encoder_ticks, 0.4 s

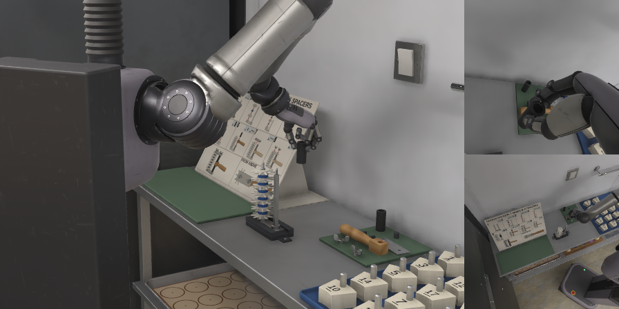R joints 151 35 24 129 77 68 -24, 468 -207 214, 33 10 -94, 32 -95 1, 15, tips 13 25 104, 20 52 105, 6 53 105, -9 36 46. Torso joints 780. Base. Camera -939 -747 593, 86 44 -26, 45 -89 0
3770,2441,2320,3512,2925,2817,1772,15,13,25,104,20,52,105,6,53,105,-9,36,46,780,0,0,2048

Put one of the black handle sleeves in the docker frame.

3787,2405,2379,3631,2943,2842,1871,1,14,35,101,20,48,105,5,48,103,-9,36,47,780,0,0,2048
